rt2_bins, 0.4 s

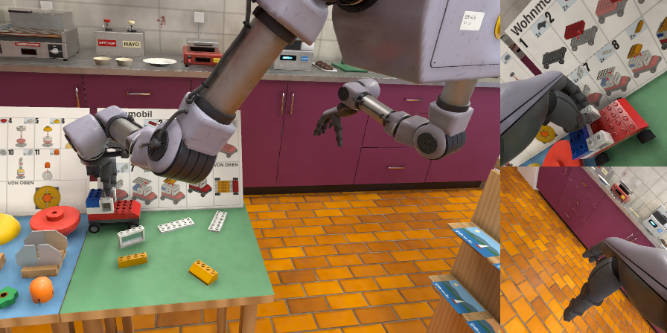R 491 -317 148, 0 0 -100, 100 0 0, 96, tips 15 -12 123, 26 105 124, 5 106 125, -16 106 122, -40 102 103. L 520 435 94, 1 -1 -100, -93 36 -1, 9, tips 14 -34 124, 21 -58 125, 5 -58 125, -12 -43 55, -28 -40 51. Base. Camera -393 585 597, 76 -49 -43, -52 -85 7

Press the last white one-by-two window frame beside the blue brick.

0 128 128 128 128 128 128 0 128 128 128 128 128 128 128 128 128 128 128 128 128 128 128 126 128 126 128 128 128 255 128 128 128 128 128 128 128 128 128 128 128 128 128 128 128 128 128 128
